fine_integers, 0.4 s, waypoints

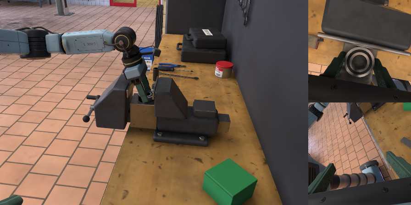R 374 -72 1277, -15 75 -65, 91 -14 -38, 110. L 452 569 1025, 35 0 -94, 0 -100 0, 60. Camera 572 -204 1449, -10 86 -51, 99 13 2
37431,-7238,127651,-18765,-13508,-4452,11000,45237,56925,102529,30908,-37,5604,5965

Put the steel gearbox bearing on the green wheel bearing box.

37437,-7235,127651,-18765,-13508,-4452,11000,44656,56871,104228,30906,-28,5616,4965
